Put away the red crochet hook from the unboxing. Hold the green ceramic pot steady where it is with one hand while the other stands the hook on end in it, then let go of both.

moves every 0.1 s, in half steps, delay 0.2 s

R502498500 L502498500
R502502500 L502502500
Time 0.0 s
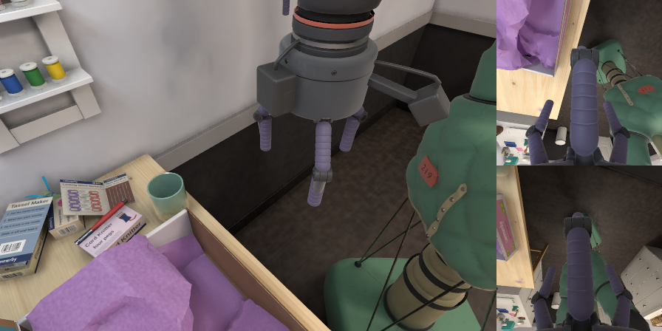C544 R532546404500600500505500600102e613458423 L517559313500600500504500600102e591461284

R502512500e496516500 L502512500e496516502
R502526498e496532500 L502526500e498532500
R502542498e496548500 L504542498e498548500
R502556498e494554499 L504556500e496556502
R502558500e494554499 L502560500e494556501
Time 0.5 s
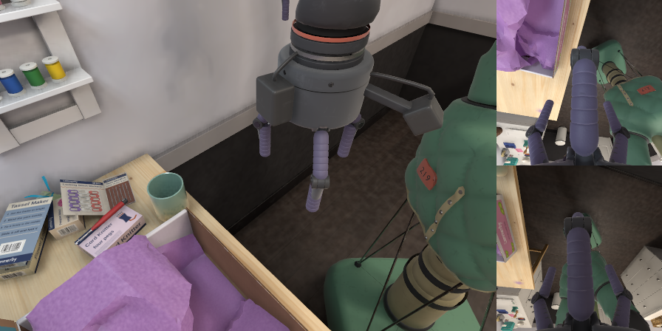C544 R532550404500600500505500600102e613460423 L517563314500600500504500600102e591464284

R502554500e494552499 L502554500e494554501
R504548500e496550500 L502548500e496552502
R502546500e496550500 L502544500e496550500
R502548500e496552500 L502546500e496550500
R502550500e496554500 L502548500e496554500
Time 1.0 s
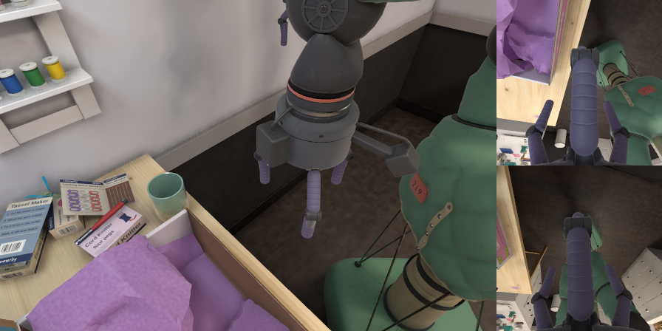C544 R532563404500600500504500600102e612472423 L517576314500600500504500600102e590476285

R502550500e496554500 L502550498e496556502
R502546500e496552500 L500546498e498554502
R502544498e496550500 L502544498e496550500
R502536498e500550500 L502538500e500550500
R502524498e500538500 L502526500e500540502
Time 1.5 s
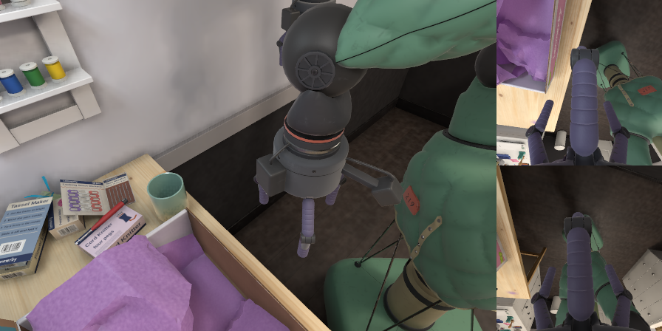C544 R532574404500600500504500600102e612484423 L517587313500600500505500600102e590487284

R502508500
hold
hold
hold
hold
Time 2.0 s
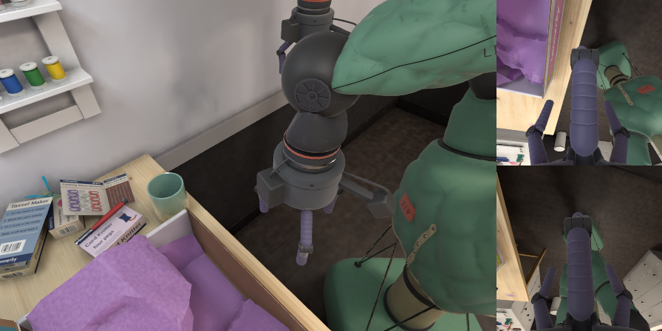C544 R532578404500600500505500600102e613490423 L517592314500600500505500600102e591494284

hold
R485502490498506504460
R464504482493510505460
R435510469489518509460
R414512459485524513500
R396516452483530514460
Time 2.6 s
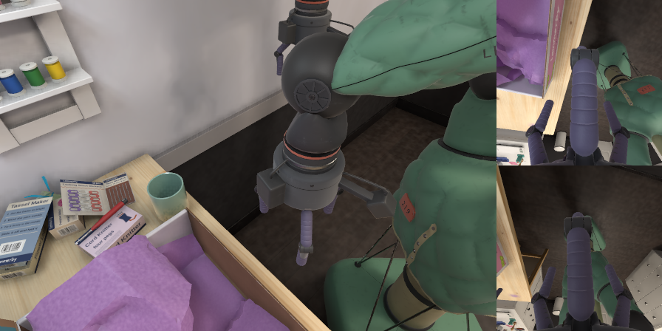C544 R529579403499600498507502600102e611491422 L517592313500600500504500600102e591494284

R386518449482532516460 L502496500
R381518446480534518470
R381518444480534520500
R381516444480534520500
R381516446480534518500
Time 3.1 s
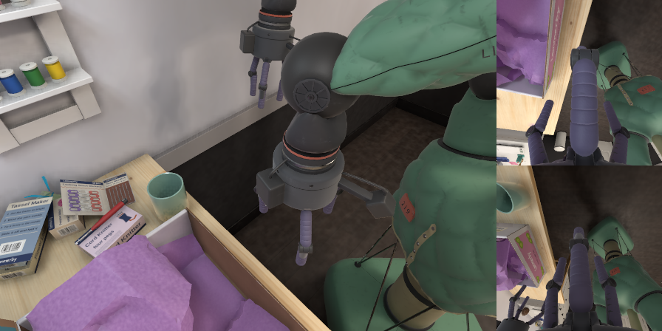C544 R506583392487598488528515595053e595497419 L517592314500600500505500600102e591494284

R379518446480534518500
R379520446480534520500
R381522446480534520500
R383524446480534520500
R383528448480534518500
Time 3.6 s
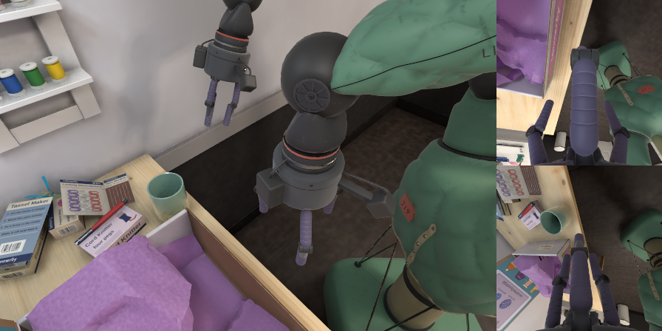C544 R478588380470593479548534581038e578506412 L517592313500600500504500600102e591494284

R385532448480534518500
R386538451480534520500
R390544451480534520500
R398556456480532520500
R407564461482530518500
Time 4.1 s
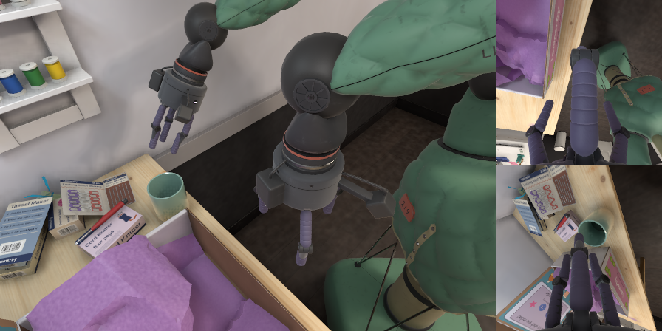C544 R451596369453585476562551560038e563521403 L517592313500600500504500600102e591494284

R423564466486524515500
R438556474491516511500
R454544479
R467534485498504504500
R483518492
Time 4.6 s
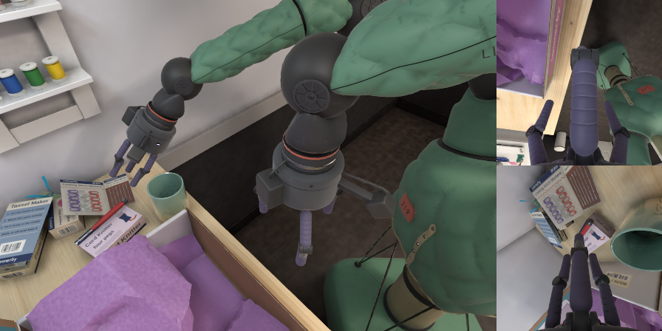C544 R431610360439576477566564540038e551541394 L517592313500600500504500600102e591494284

R494506497
hold
hold
hold
hold
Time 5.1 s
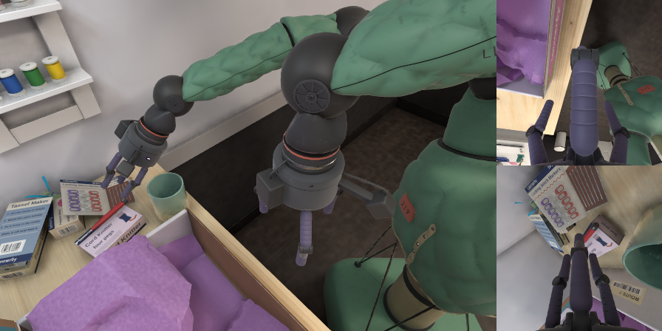C544 R427614358438575477565565538038e548550391 L517592313500600500505500600102e591494284

hold
R504494500
R506492503
hold
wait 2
R496508498
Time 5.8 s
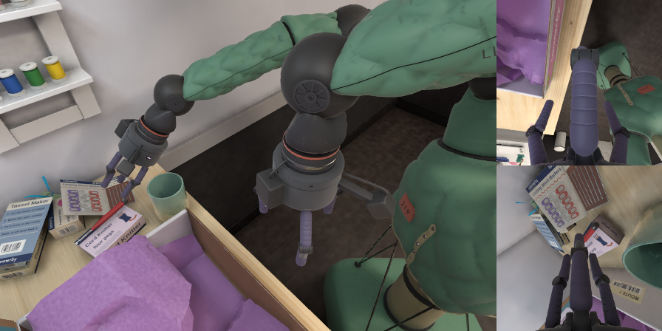C544 R427614358438575477565566538038e548549391 L517592313500600500504500600102e591494284

R488518495502500500500
R481534492
R479542492504500500500
R487544493
R494540495502500500500
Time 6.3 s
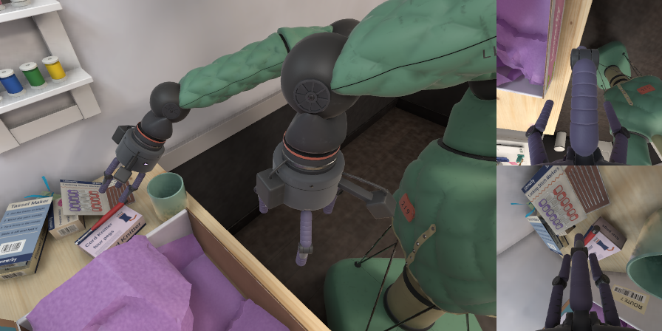C544 R424618357438575478565565539038e547554389 L517592313500600500504500600102e591494284

R500528500
R502520502
R502510502
hold
hold
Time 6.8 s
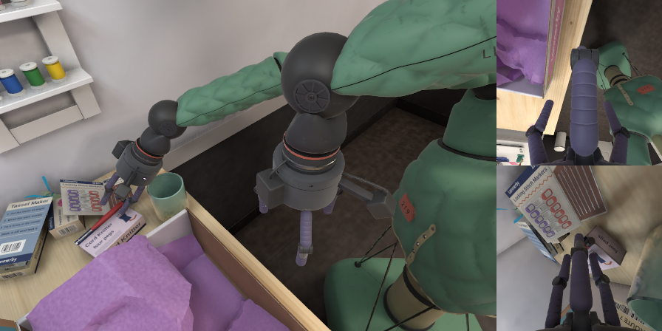C544 R422627356438576479566564539038e545565386 L517592313500600500505500600102e591494284

hold
hold
R506504501500500500462
R506508503
hold
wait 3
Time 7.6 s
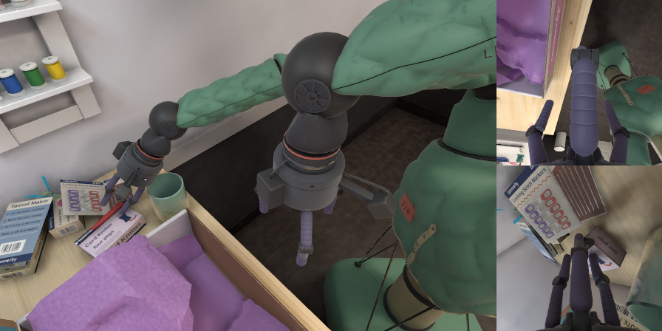C544 R422627356438576479565565539036e545566386 L517592313500600500504500600102e591494284

R504498500
hold
hold
hold
hold
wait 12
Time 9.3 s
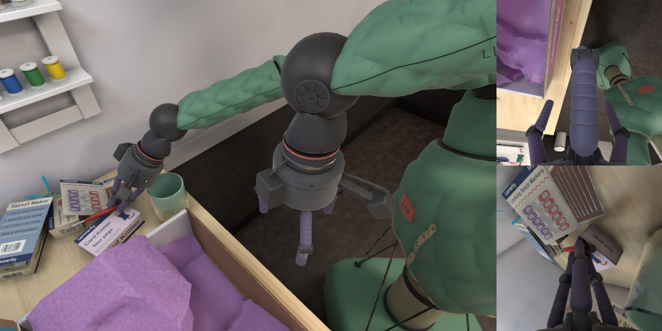C544 R422628356438576479566564539014e545566386 L517592313500600500505500600102e591494284

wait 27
R504478502504492504500 L497500508500502504500
R504458500511484509500 L493504513499504506500
R502440502520468520500 L488510523497506510500
R502438500529456527500 L481512528497508514500
R502444502535446532500 L476516536496508518500
R502446500537444534500 L470520541496510520500
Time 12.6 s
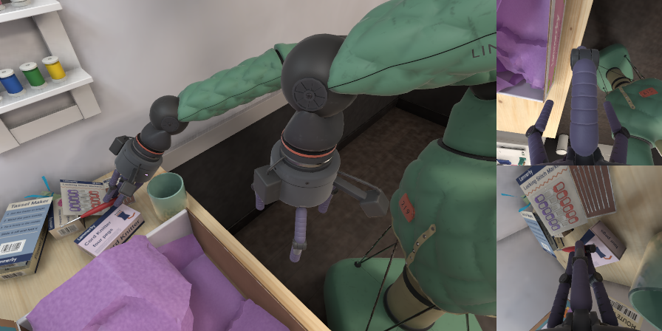C544 R422622356435573477555565553014e545561387 L515593316496600499507501600102e591494285

R502446500539442536500 L467524547496512522500
R504448500539442536500 L465524549494514523500
R504448500539442534500 L465524551494514523500
R506448501539442534500 L463524551495514526500
R508450499539440534500 L463524553495512526500
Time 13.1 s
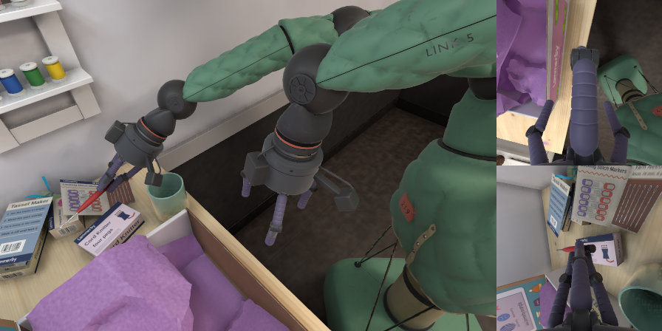C544 R422611356430563467507552585014e548550393 L507599325480598496515507599102e587496290

R510450501539440536500 L463524551495512526500
R514448503539440536500 L463522551495514526500
R518450504539440536500 L463524551496514524500
R520450502539440536500 L465524551496514524500
R524456502539440534500 L463524551495514526500
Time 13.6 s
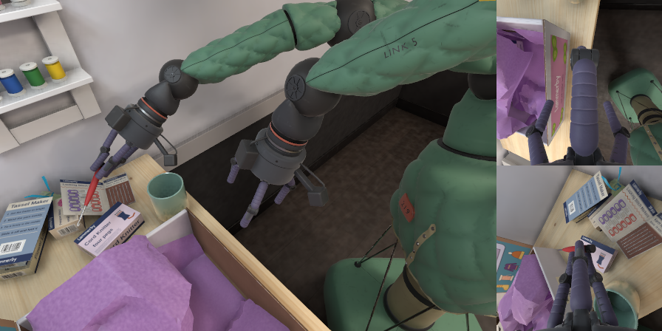C544 R424600356432556454457520588014e550546398 L498605337462592496524514596102e582499297

R526458505539440534500 L463524549495514526500
R529460507539442536500 L461524548495514526500
R533460509539442536500 L461526548495514526500
R535462510539442536500 L459526546495514526500
R537466510539440534500 L459526544495514526500
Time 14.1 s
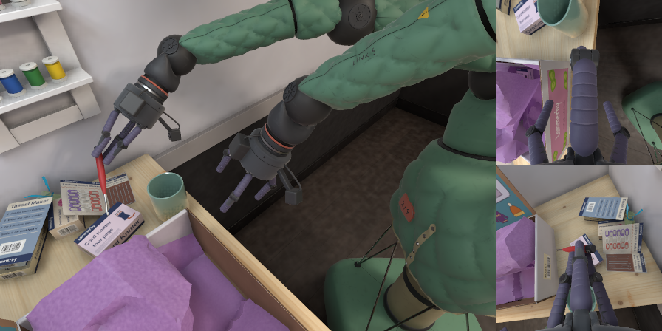C544 R429591357441555441422480559014e551545401 L489611348445584497530523592102e577505305

R537468510539440534500 L458526542496512524500
R541470510539440534500 L460526536496512524500
R543474512539442534500 L461526530496512522500e469544525
R545478512539442534500 L462524518496510520500e472542517
R545486512537444534500 L463522510496510518500
